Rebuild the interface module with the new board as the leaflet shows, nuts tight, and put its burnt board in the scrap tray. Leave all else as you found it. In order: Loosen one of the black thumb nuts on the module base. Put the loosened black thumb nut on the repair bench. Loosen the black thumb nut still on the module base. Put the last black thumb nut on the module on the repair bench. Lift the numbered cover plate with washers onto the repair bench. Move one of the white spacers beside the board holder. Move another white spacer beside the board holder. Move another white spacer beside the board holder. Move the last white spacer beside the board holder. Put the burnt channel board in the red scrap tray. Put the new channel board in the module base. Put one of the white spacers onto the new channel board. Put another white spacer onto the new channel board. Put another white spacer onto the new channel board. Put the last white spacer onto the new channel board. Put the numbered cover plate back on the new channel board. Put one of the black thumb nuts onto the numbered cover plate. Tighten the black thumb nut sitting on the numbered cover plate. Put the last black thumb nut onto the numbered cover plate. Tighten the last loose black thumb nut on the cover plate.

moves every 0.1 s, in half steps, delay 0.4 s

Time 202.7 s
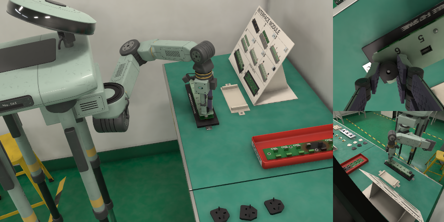C536 R513718544499600500538500592025e443679596

hold
hold
hold
hold
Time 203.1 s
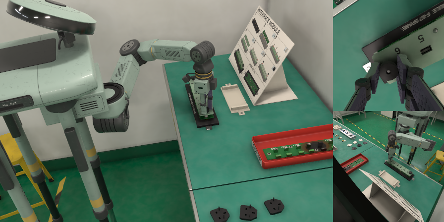C536 R513718544499600500539500592025e443679596

hold
R503500500501500498513
hold
R501500498
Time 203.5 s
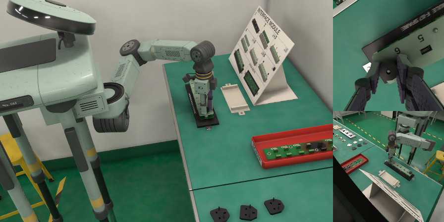C536 R513718544499600500539501592025e443679596

hold
R500492500500500500522
R500466500
R500436500
